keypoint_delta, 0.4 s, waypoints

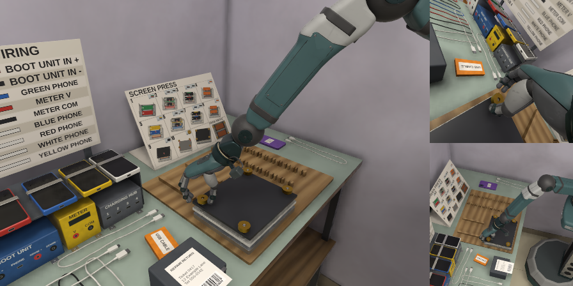R -36 475 599, 0 100 1, -97 0 24, 40, tips 15 19 124, 24 74 125, 6 74 125. Base. Camera 563, 0 46 89, 100 -1 0

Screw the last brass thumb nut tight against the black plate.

R469501495496499502505499498t501502500i500500500m500500500 B500500500
